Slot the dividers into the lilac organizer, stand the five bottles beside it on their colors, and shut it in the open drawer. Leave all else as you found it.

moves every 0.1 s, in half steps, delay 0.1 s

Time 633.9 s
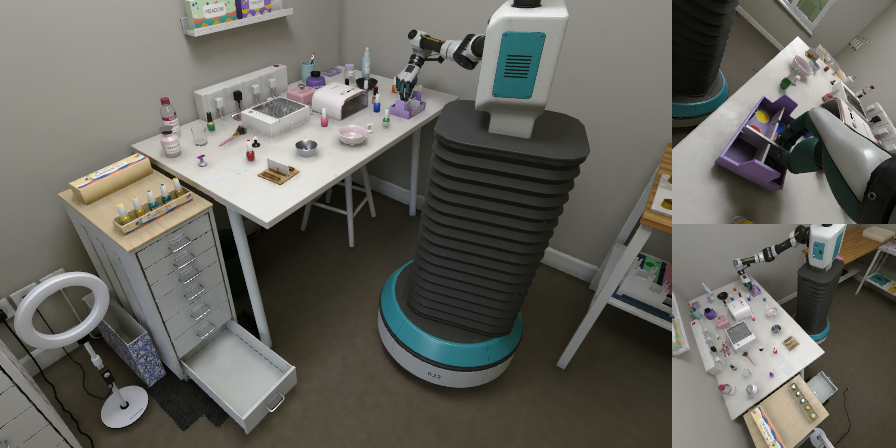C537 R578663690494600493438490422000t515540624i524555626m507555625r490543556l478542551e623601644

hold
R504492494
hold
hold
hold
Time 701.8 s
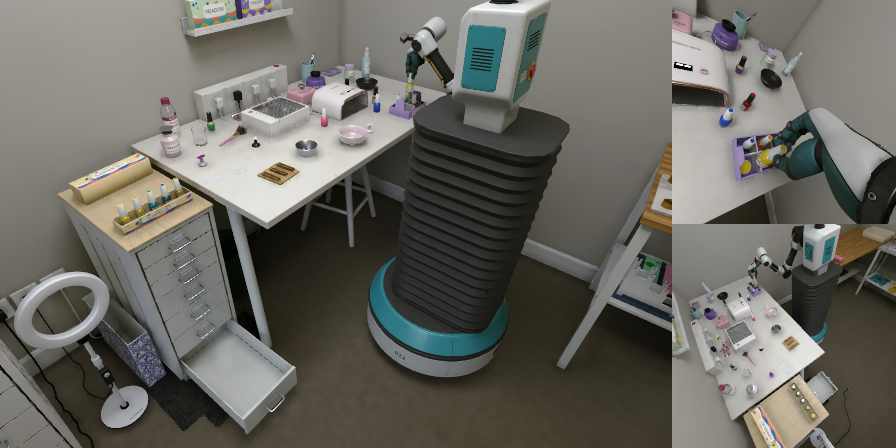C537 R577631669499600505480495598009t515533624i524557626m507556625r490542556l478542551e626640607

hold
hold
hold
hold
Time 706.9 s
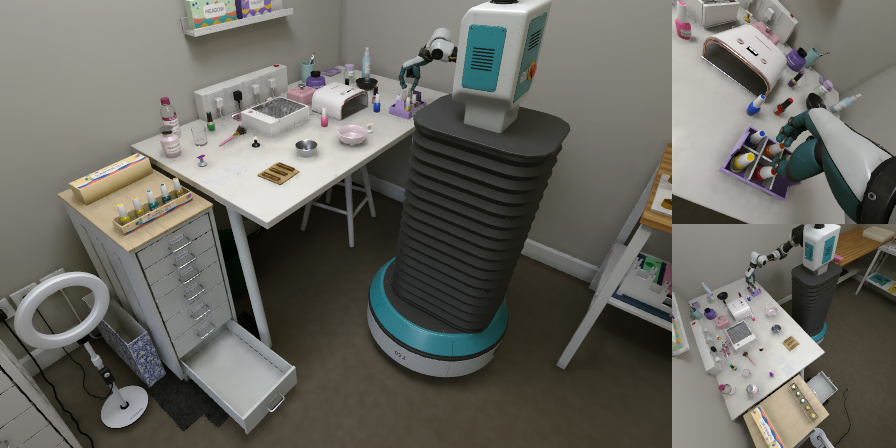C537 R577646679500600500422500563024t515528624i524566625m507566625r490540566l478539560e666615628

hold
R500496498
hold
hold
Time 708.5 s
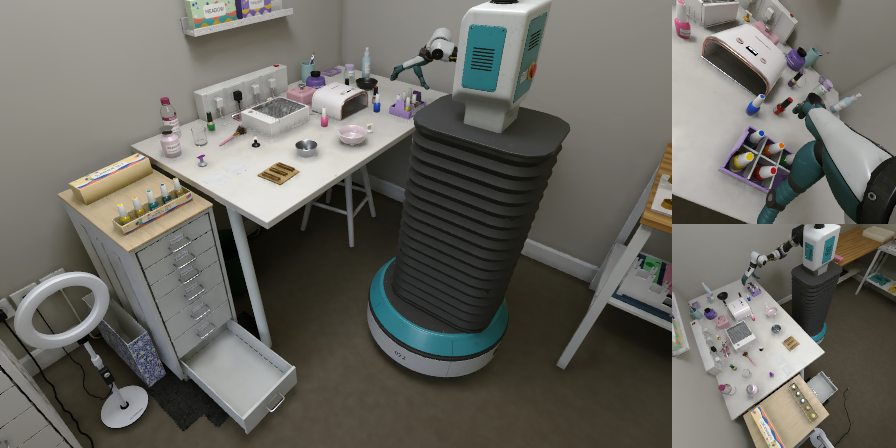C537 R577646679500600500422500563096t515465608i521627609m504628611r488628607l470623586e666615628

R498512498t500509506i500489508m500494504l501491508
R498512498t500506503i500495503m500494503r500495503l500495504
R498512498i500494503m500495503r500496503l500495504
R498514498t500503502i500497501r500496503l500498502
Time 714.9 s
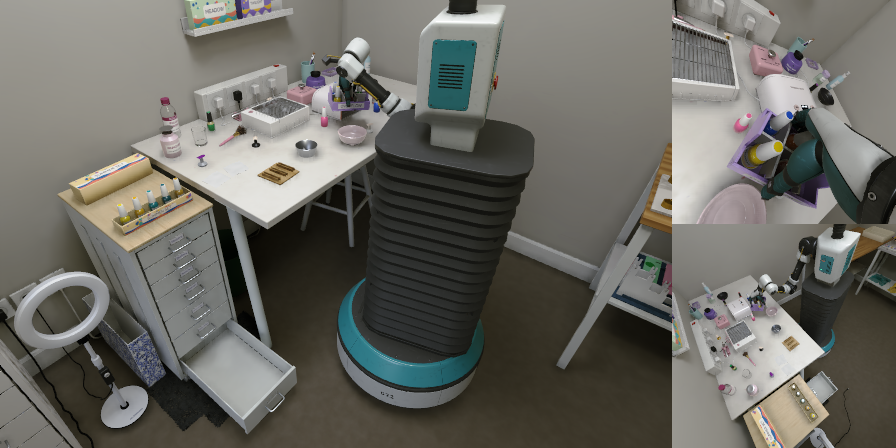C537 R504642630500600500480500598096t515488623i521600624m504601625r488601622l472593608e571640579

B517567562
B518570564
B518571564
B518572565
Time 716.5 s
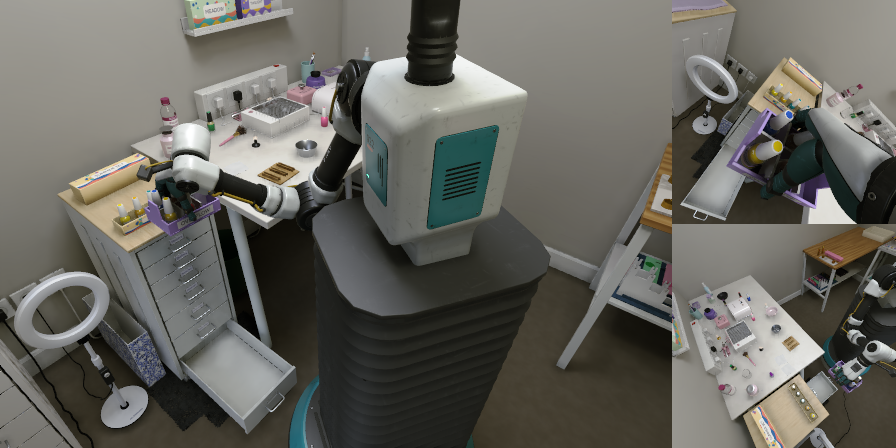C537 R403642451500600500422500562096t516488623i521600624m504600625r488601622l472593608e487640455

B509530528
B507524522
Rt499539504l500497501 B505518517
B503512511
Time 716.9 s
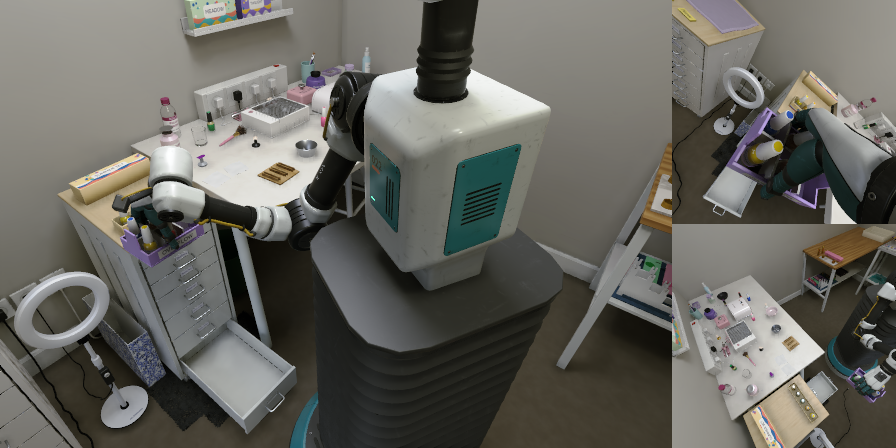C537 R400642428500600500417500556096t516488623i521600624m505600625r488601622l472596607e483640437

B502506505
hold
hold
hold
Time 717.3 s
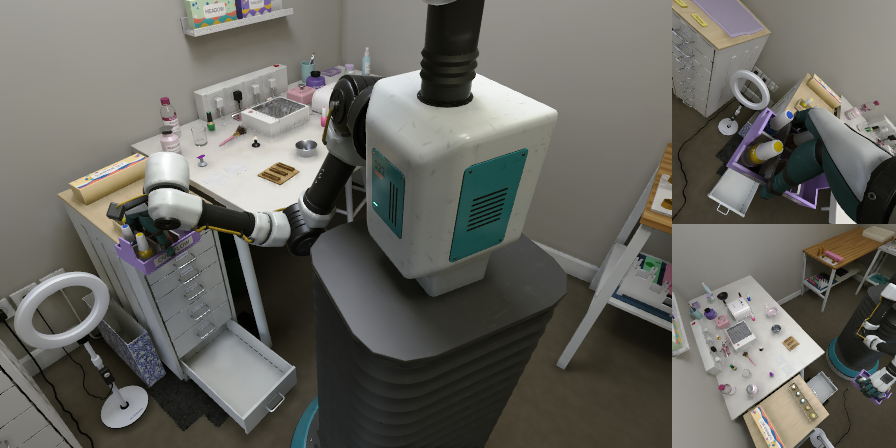C537 R399642424500600500416500555096t516488623i521600624m505600625r488601622l472592608e482639432

hold
hold
hold
hold
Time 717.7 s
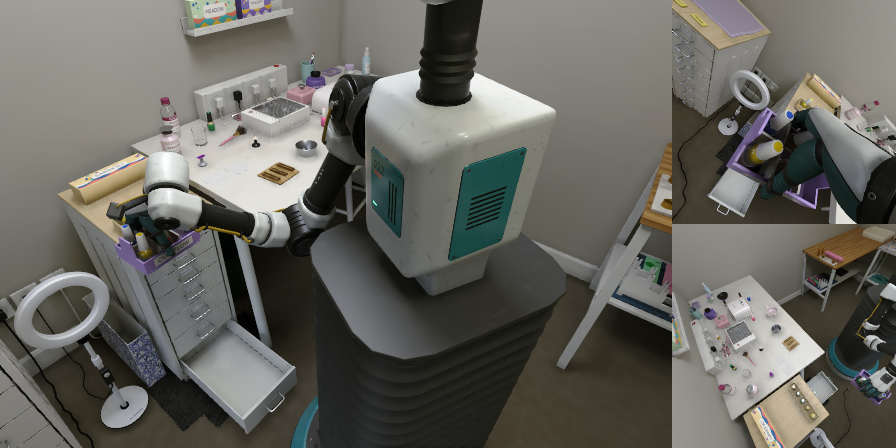C537 R399642424500600500416500555096t516488623i521600624m505600625r488601622l472592608e482640432

R508528508500502500500
R516566518
R524594526500504500500i500476502l501500500
R526598532500506500500
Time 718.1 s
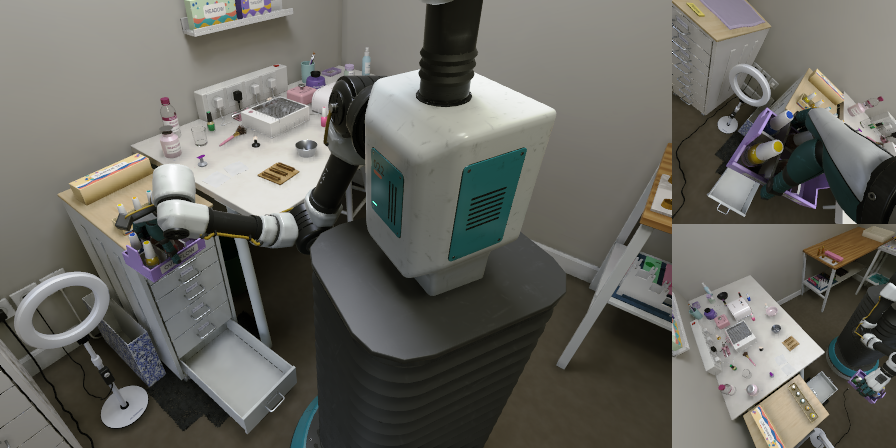C537 R401651426500600500417500556096t516488623i521600624m505600625r488601622l472592608e487641435

R530600536500506500500
R532598540
R536596546500504502500
R540592550502506502500
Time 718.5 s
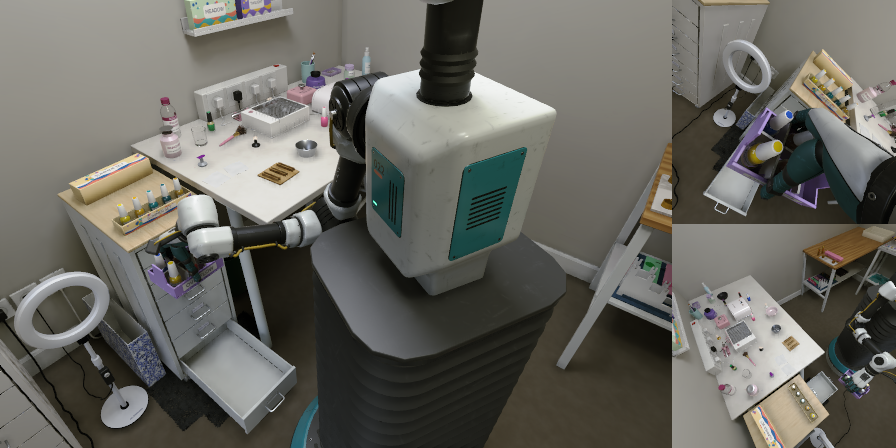C537 R407673434501600500419501558096t516488623i521600624m505600625r488601622l472593608e500642444

R544588554
R544584558500504500500
R546580562500504500500
R548578562500504500500
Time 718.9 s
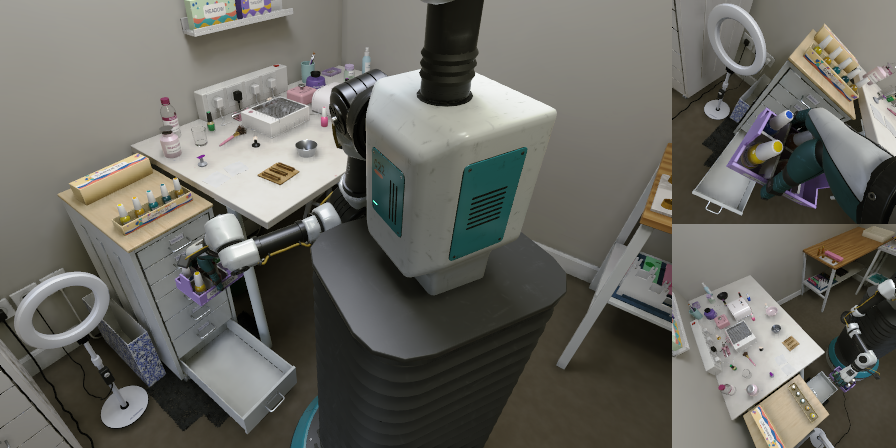C537 R415692446500600500421500561096t515488623i521600624m505600625r488601622l472593608e511639454

R544568556500504500500
R534556546
R520530526
R508508510
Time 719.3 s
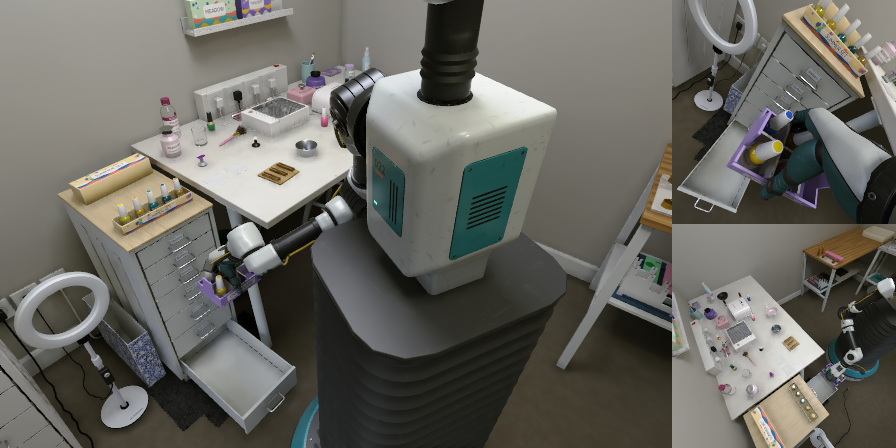C537 R423706456500600499422501563096t515488623i521600624m505600625r488601622l472593608e518635461

hold
hold
hold
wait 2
R502498498
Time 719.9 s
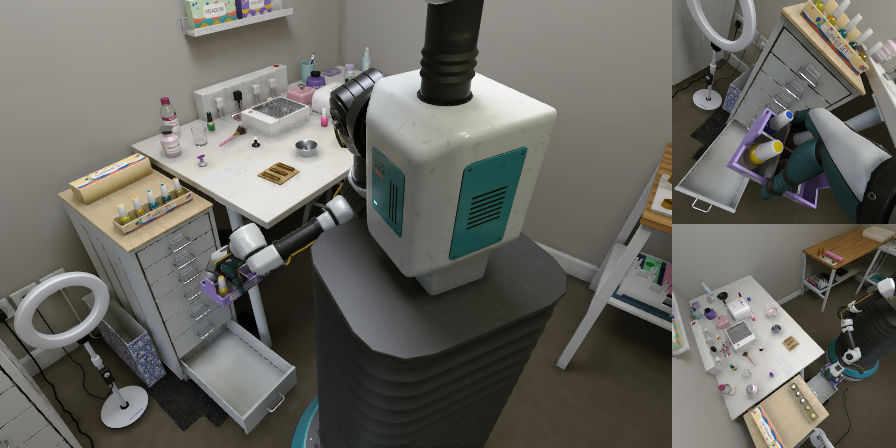C537 R423707457500600500422500563096t515488623i521600624m505600625r488601622l472593608e518635461

R502506498e498512502
R502518498e498522504
R502528500e496530506
R500532500502500500500e496534506
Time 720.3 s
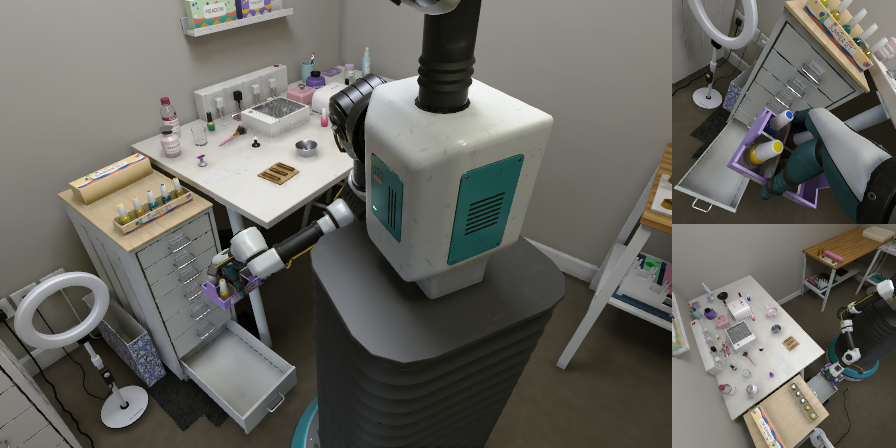C537 R424711457500600500422501563096t515488623i521600624m505600625r488601622l472593608e518637461

R500540500e496540504
R502546498e496544502
R502548498e496542502
R500542498e494540504
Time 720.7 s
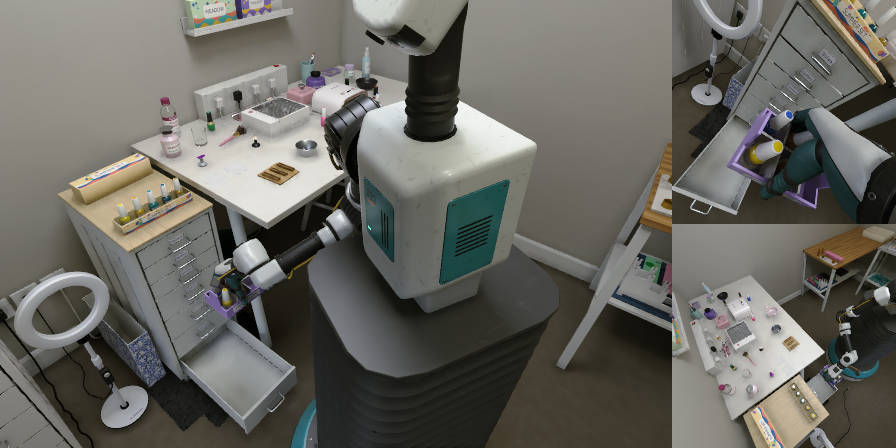C537 R424721457500600500422500563096t515488623i521600624m505600625r488601622l472593608e518645461

R500538500t500539504m499487500r500496501l502500500e494538508
R500536500500500500500e494538510
R502538500e496538508
R502536498e496538508
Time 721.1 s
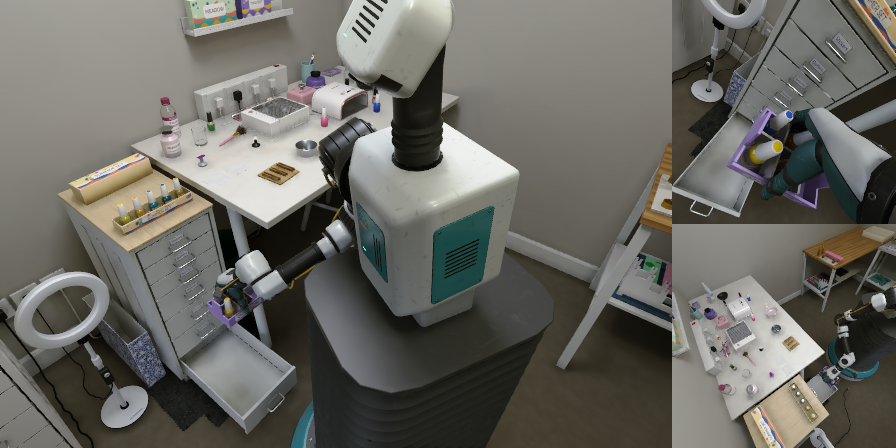C537 R424730457501600500422500563096t515488623i521600624m504600625r488601622l473593608e517654462

R502538498e494538508
R502536500e494538510
R502540500e494538508
R502538500e494536510
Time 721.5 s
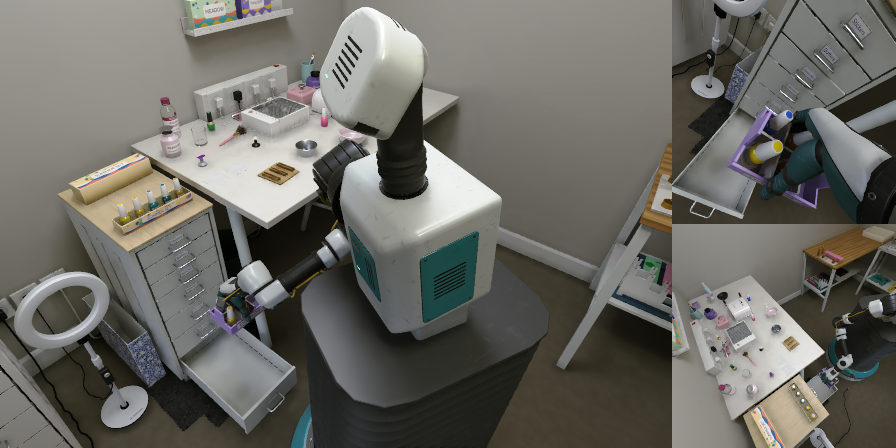C537 R424739457501600500422500563096t515488623i521600624m504600625r488601622l473593608e517662463

R502536500500500498500e492536510
R502534500e492534510
R500534500e494534510
R500534500e494534510
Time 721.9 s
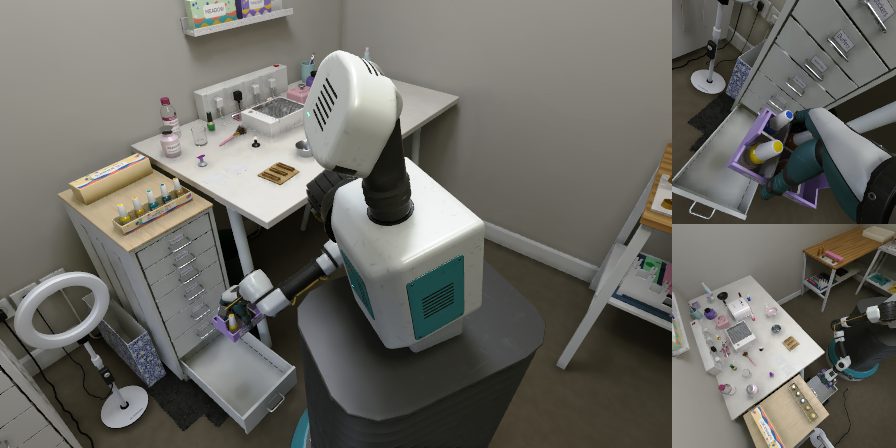C537 R425748457502600500422501563096t515488623i521600624m504600625r488601622l473593608e516669464

R500532498e494534512
R502534498i499475502l500499500e494532512
R504536500e494534512
R502534500e492532514
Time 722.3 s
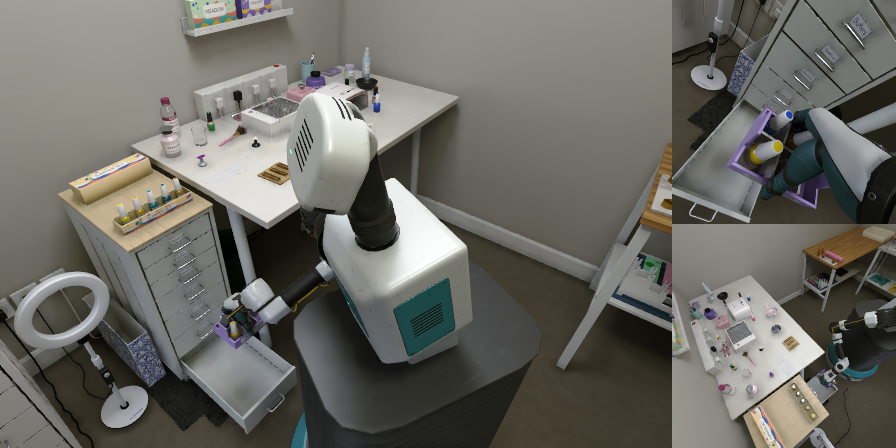C537 R425757457502600500422501563096t515488623i521600624m504600625r488601622l473593608e515676466

R500534500e490532514
R500534500e490532514
R500532500e490530514
R500530500e490528516
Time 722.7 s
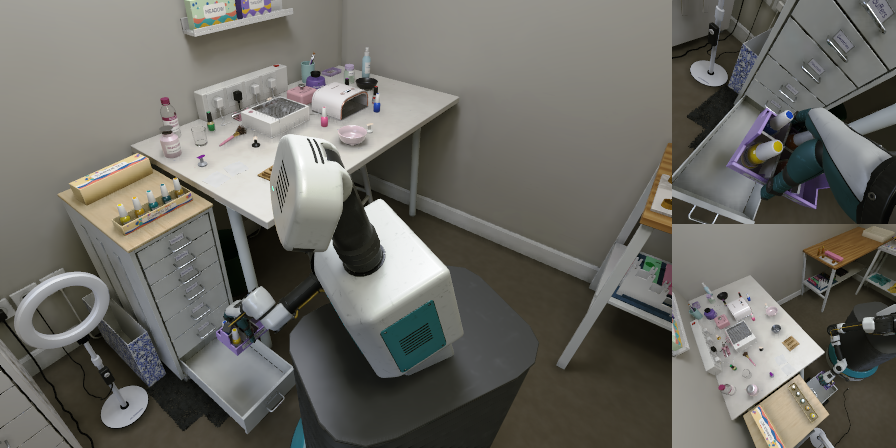C537 R425765457502600500422501563096t515488623i521600624m504600625r488601622l472593608e513683468

R500532498e488528516
R502536498e488530516
R500534498500500502500e484526518
R500530500e480522522
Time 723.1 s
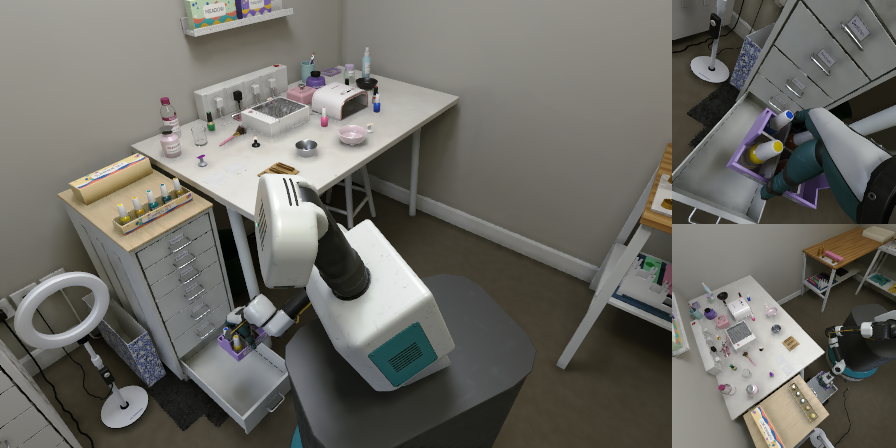C537 R424773457502600500422501563096t515488623i521600624m504600625r488601622l472593608e511689471

R498522498e476514528
R498516498500500502500e474508526
R498508498e482508516
R498498498e492504506
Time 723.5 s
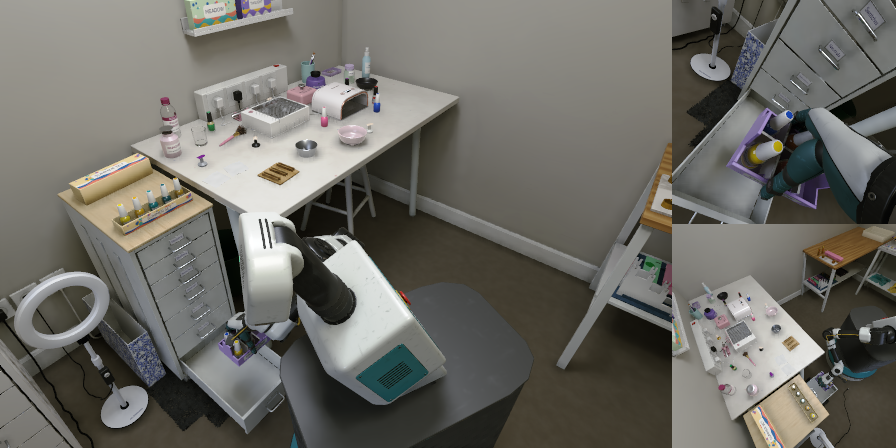C537 R424779457500600500422500563096t515488623i521600624m504600625r488601622l472593608e507692475

Re498502498
hold
hold
hold
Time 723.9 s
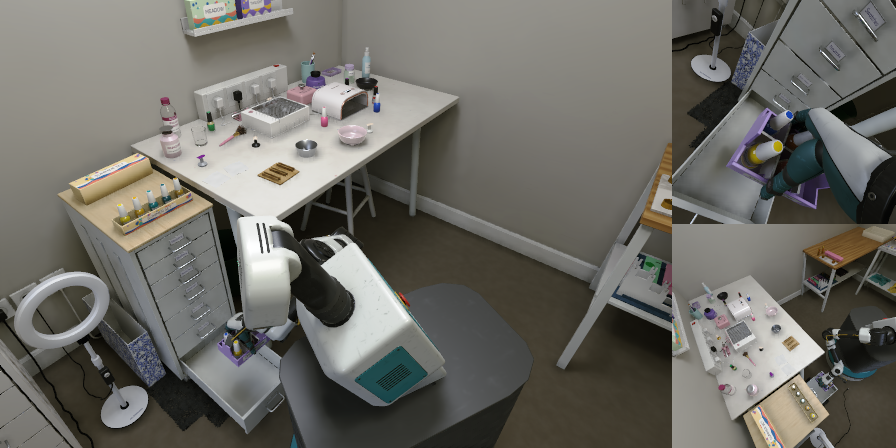C537 R423778457500600500422500563096t515488623i521600624m504600625r488601622l472593608e506693476

hold
R502528488
R504562476502500498500
R506590470502500496500
R504596474
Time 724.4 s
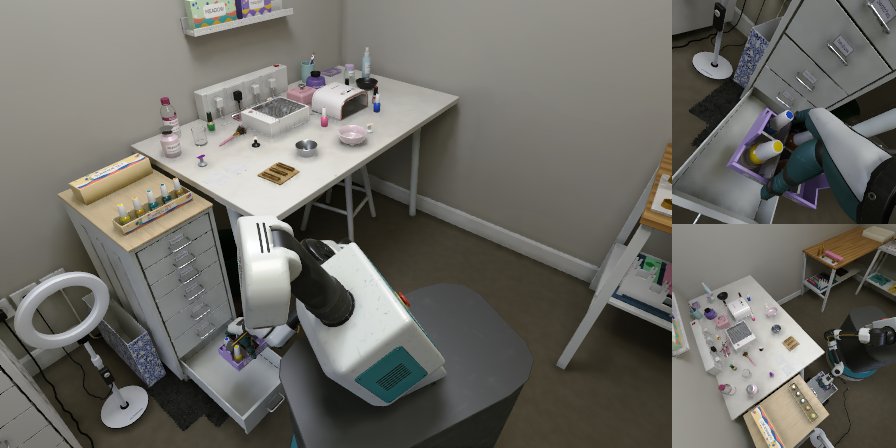C537 R424785455501600500422500563096t515488623i521600624m504600625r488601622l472593608e510701468

R504598482500500498500
R502594488
R502592494
R502590498
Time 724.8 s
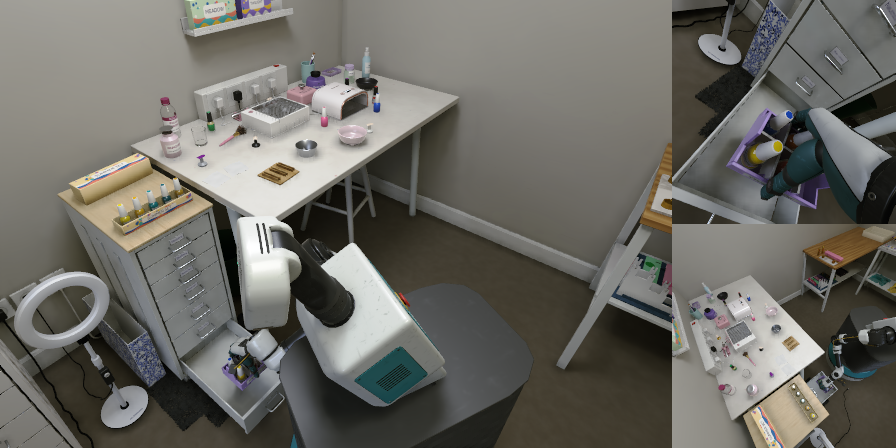C537 R424806451503600501422502563096t515488623i521600624m504600625r488601622l472593608e510716450

R502590502
R500588502
R500582502
R502572500
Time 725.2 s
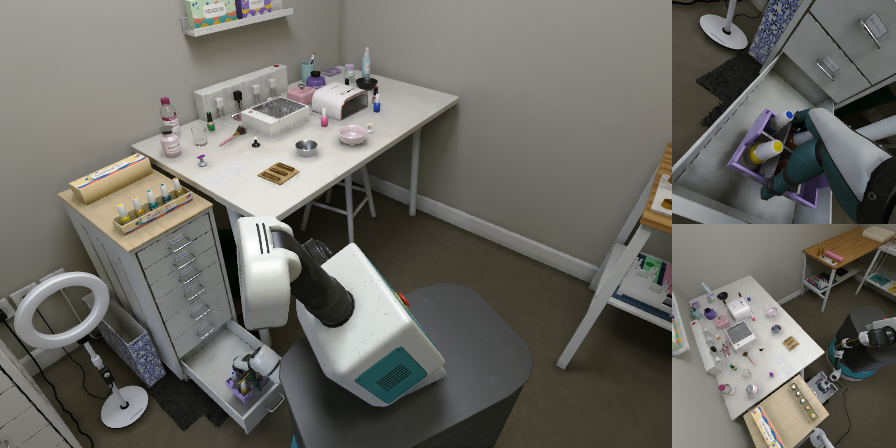C537 R424825450502600501422502563096t515488623i521600624m504600625r488601622l472593608e502723440

R502552502
R502534500
R500522502
R502518500t499539504m501487500r500497500
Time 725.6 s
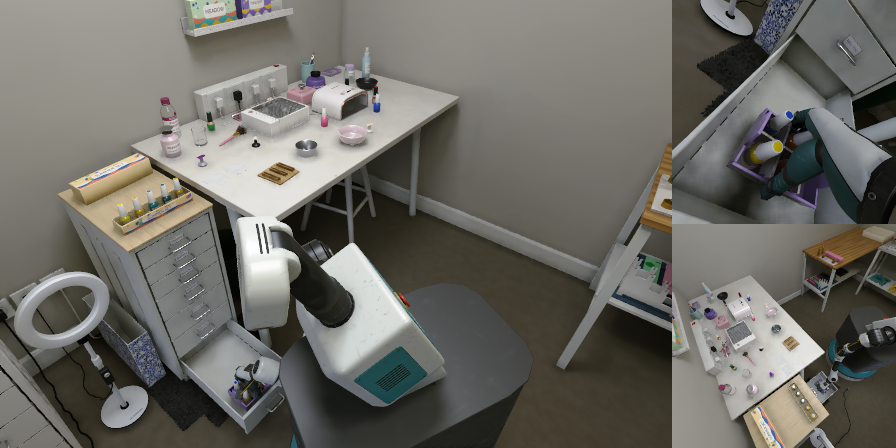C537 R424838450502600501422502563096t515488623i521600624m504600625r488601622l472593608e491727433

R502510502
hold
hold
hold
